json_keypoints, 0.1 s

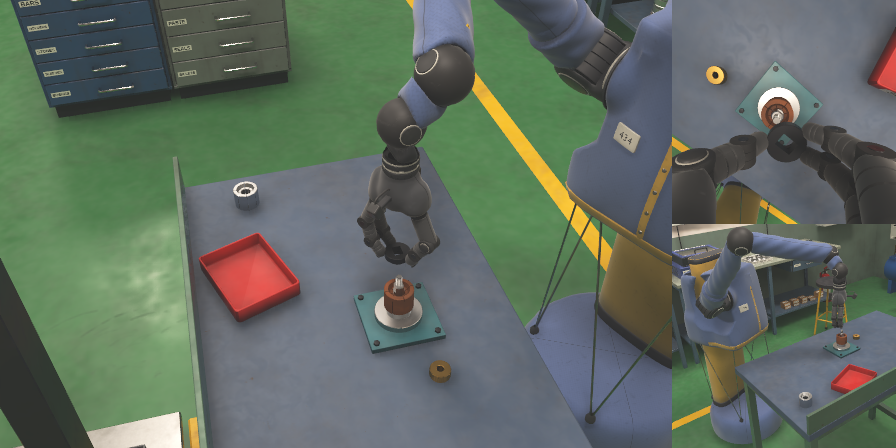R 783 -45 1023, 0 -1 -100, 27 -96 1, 35, tips 0 -28 176, 15 29 178, -15 29 178. Base. Camera 1358 668 1886, -40 -64 -66, -82 57 -5
{"arm": {"points": [782.4, -43.9, 1143.2, 775.1, -18.1, 1023.0, 790.1, -71.0, 1023.3], "thumb": [0.0, -28.4, 175.7], "index": [15.2, 29.1, 177.6], "middle": [-15.2, 29.0, 177.7]}, "base": [0.0, 0.0, 0.000]}

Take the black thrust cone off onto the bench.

{"arm": {"points": [762.2, -83.3, 1140.9, 756.5, -64.5, 1020.8, 767.5, -103.4, 1021.0], "thumb": [0.0, 0.1, 163.9], "index": [15.2, 5.4, 169.7], "middle": [-15.2, 5.4, 169.8]}}
